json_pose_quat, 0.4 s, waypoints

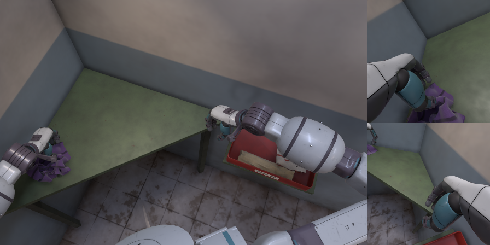R 514 -383 180, -8 17 -98, 98 19 -5, 29, tips 21 34 153, 30 84 154, 6 84 154. L 743 232 74, 2 -1 -100, -95 30 -2, 42, tips 21 -27 153, 30 -89 155, 6 -89 154. Base. Camera 111 -87 1286, 40 -16 -90, -38 -92 0
{"right": {"position": [0.514, -0.383, 0.180], "rotation": [0.087, -0.635, -0.766, -0.040], "gripper": 0.029, "thumb": [0.021, 0.034, 0.153], "index": [0.030, 0.084, 0.154], "middle": [0.006, 0.084, 0.154]}, "left": {"position": [0.743, 0.232, 0.074], "rotation": [0.005, -0.592, 0.806, -0.010], "gripper": 0.042, "thumb": [0.021, -0.027, 0.153], "index": [0.030, -0.089, 0.155], "middle": [0.006, -0.089, 0.154]}, "base": [0.000, 0.000, 0.000]}

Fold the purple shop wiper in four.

{"right": {"position": [0.545, -0.334, 0.182], "rotation": [0.124, -0.647, -0.747, -0.087], "thumb": [0.022, 0.033, 0.153], "index": [0.030, 0.083, 0.154], "middle": [0.006, 0.083, 0.154]}, "left": {"position": [0.743, 0.231, 0.036], "gripper": 0.041, "thumb": [0.021, -0.027, 0.154], "index": [0.030, -0.090, 0.155]}}
